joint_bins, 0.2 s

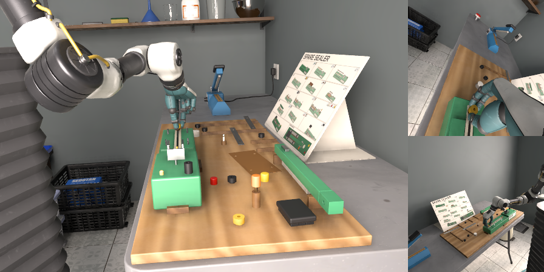R joints -10 34 111 33 -60 2, 407 -350 89, 0 1 -100, 99 17 0, 10, tips 14 34 124, 24 59 125, 6 58 125, -10 42 57, -21 41 52. Torso joints 397. Base. Camera -435 -810 315, 88 39 -27, 40 -92 -5

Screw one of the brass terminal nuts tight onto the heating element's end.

133 96 128 61 109 189 0 128 130 127 128 128 128 128 128 128 128 129 128 128 128 127 128 128 128 128
